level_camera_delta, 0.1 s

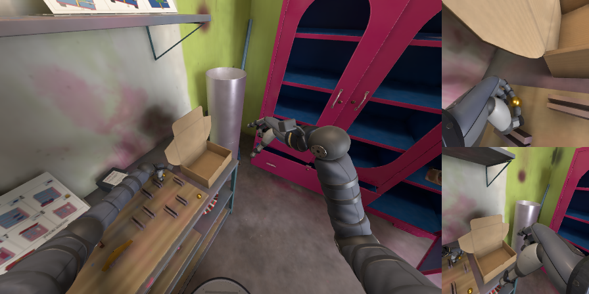R 105 318 384, -57 78 26, 0 -31 95, 71, tips 15 -13 123, 16 104 124, 7 43 74, -10 40 66, -22 39 60. L -346 728 528, 0 100 0, 18 0 -98, 10, tips 18 -29 107, 18 -63 108, 7 -44 64, -10 -41 57, -22 -41 52. Base. Camera 1570, 0 68 73, 100 0 0

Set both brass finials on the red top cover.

R500500500500500500499t500500500i500501500m500500499r500500500l500500500 L501479497501499500490t500494497i501508496m500500499r499500499l500500499
